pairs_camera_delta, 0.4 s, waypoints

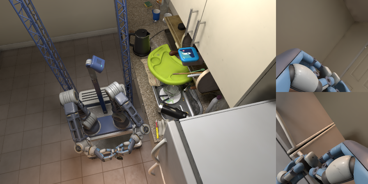R -149 366 1162, 96 -25 13, 27 71 -65, 0, tips 15 30 104, 14 51 106, 5 30 87, -8 31 89. L -121 347 1149, -97 16 -20, -25 -72 65, 0, tips 14 -29 103, 14 -50 104, 5 -33 68, -8 -33 64. Camera 2238, -1 -55 -84

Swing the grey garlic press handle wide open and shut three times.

R: position x=+3 y=+0 z=-2 rotation rx=+0.6 ry=+1.0 rz=+0.0 thumb thumb_x=+6 thumb_y=+38 thumb_z=-26 index index_x=+7 index_y=-36 index_z=-23 middle middle_x=-1 middle_y=+5 middle_z=+6 ring ring_x=+0 ring_y=+10 ring_z=+7 | L: position x=-2 y=+2 z=-1 rotation rx=+0.0 ry=-0.6 rz=-0.8 thumb thumb_x=+4 thumb_y=-35 thumb_z=-21 index index_x=+8 index_y=+35 index_z=-24 middle middle_x=+0 middle_y=+1 middle_z=+2 ring ring_x=+0 ring_y=+1 ring_z=+3
